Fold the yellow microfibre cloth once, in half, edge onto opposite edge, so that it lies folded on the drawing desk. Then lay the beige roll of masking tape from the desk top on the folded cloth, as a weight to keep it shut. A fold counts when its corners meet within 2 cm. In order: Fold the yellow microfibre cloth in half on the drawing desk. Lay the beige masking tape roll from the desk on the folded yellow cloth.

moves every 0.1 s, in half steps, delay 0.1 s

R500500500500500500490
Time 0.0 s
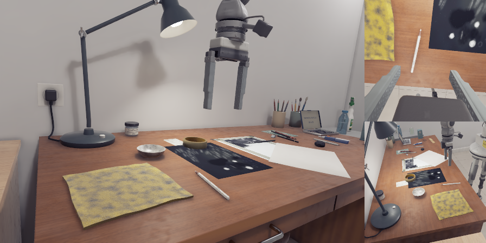C509 R522511378500600500585500553080e586403342

R489510491
R470524474500498500482
R449540455500494500500
R438552441500492500483
R433560437500492500500
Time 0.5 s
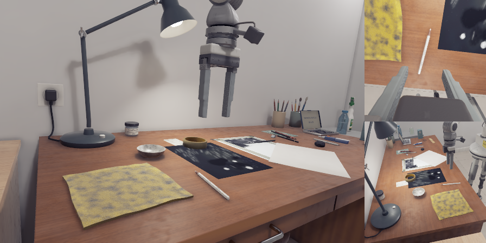C509 R514518371500600500583500555041e579409340

R434568439500492500493
R443578449500494500500
R456590460
R474586477501498502500
R487574487
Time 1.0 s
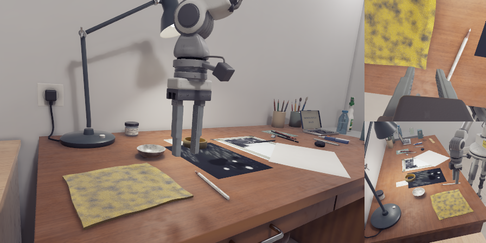C509 R501538359501600500581499559034e567424337

R495546496
hold
R500504500
hold
hold
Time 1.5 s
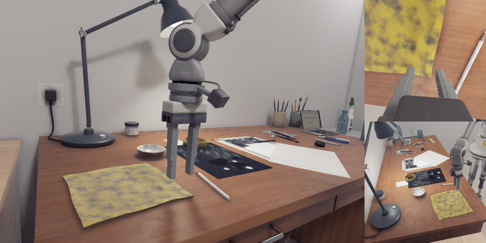C509 R500544358500600500580500559034e565428337

R497518507
R495536513
R496544512
R496534508498502501500
R498526504
R499520503
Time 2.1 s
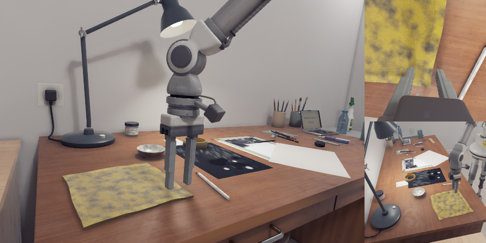C509 R500552361500600500581500559034e562434340

R500512500
hold
hold
R490506492
R481504486502500499466
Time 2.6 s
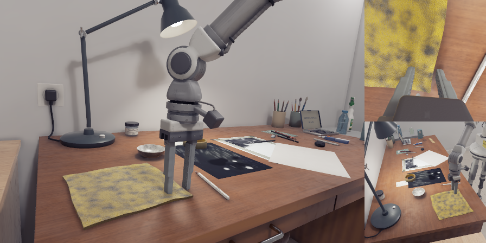C509 R499553361499600499581501559034e562435340

R484504487
hold
hold
hold
hold
R499502498
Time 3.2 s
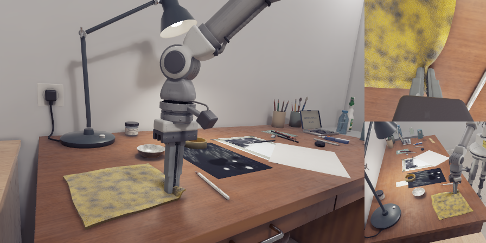C509 R496553359499600500581500559004e561437338

R487486499
R470470499
R448464499501494502500
R434472499501488504500
R424484499502484506500
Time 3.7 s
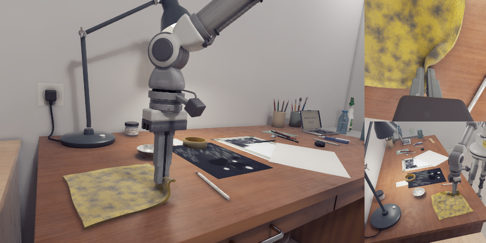C509 R487547359499600500579501562004e559441338

R423490497503484508500
R428494484501486509500
R436496471502490511500
R446496457502494511500
R459496448501498509500
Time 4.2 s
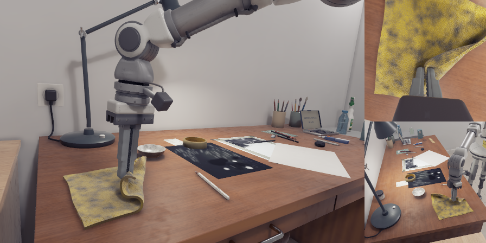C509 R470545353492600502572505569004e555455335

R471496444498506508500
R483498444498512504500
R493500447497518502500
R498500455496520498500
R501500473496514498500
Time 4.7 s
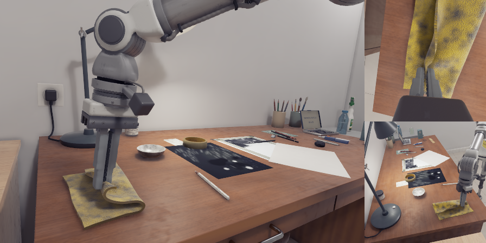C509 R466545341489599502578508562004e554456329

R499500488
hold
hold
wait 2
R497506492501500502500
R493512486501500504500
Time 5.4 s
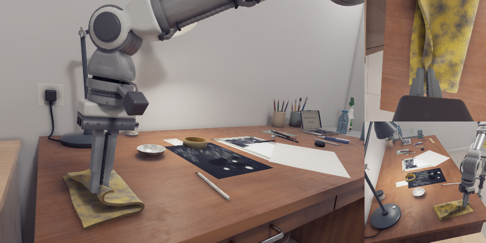C509 R466545338489599501580508559004e554457327

R491518484
R493518490499500503536
R495512493
hold
hold
